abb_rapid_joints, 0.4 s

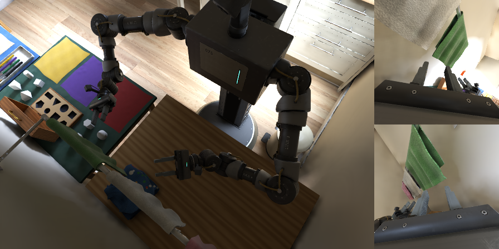R joints 71 68 -109 109 49 8 -84, 590 -305 1111, 73 62 30, 69 -63 -36, 40. L joints 68 32 -106 113 55 -22 -109, 594 27 1113, 71 -63 31, -70 -62 36, 40. Torso joints 738. Base. Camera 618 267 1949, -25 -28 -93, -60 79 -8
T_ROB_R: MoveAbsJ [71.2,68.0,-109.1,109.5,48.9,8.3,-84.3], vmax, fine, tool0;
T_ROB_R: g_MoveTo 40.0;
T_ROB_L: MoveAbsJ [68.1,31.7,-106.1,113.3,54.9,-22.2,-109.2], vmax, fine, tool0;
T_ROB_L: g_MoveTo 39.7;
Set_torso [737.7];
Set_base [0.0,0.0,0.0];

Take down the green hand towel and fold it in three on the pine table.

T_ROB_R: MoveAbsJ [70.8,67.4,-108.6,108.5,50.3,9.4,-85.0], vmax, fine, tool0;
T_ROB_L: MoveAbsJ [68.0,31.5,-105.8,112.4,55.4,-20.5,-110.2], vmax, fine, tool0;
